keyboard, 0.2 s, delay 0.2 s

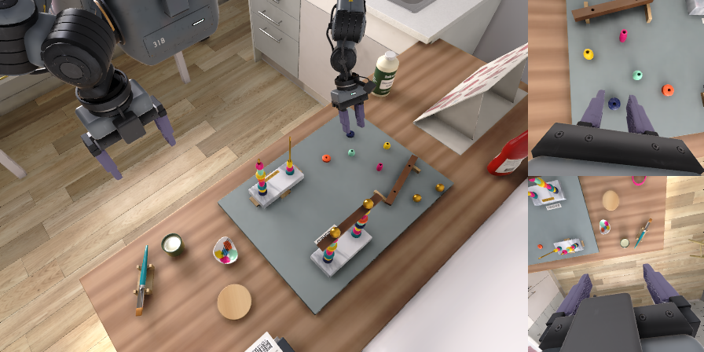R -234 462 350, 0 100 0, -77 0 -64, 94. L 227 830 704, 20 87 -46, -91 -1 -41, 40. Base. Camera 894, -5 84 54, 100 6 0

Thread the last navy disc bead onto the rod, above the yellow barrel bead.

L> f12
